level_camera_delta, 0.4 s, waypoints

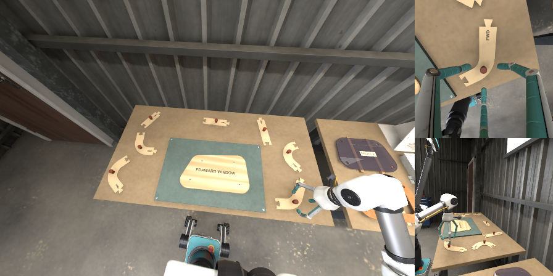R 431 715 55, 1 100 1, 50 0 -87, 75, tips 0 -42 200, 38 22 200, -39 23 200. Base. Camera 1634, -1 88 48, 100 1 0

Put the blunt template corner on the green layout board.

R499511499499500501464t500519500i482490500m517490500
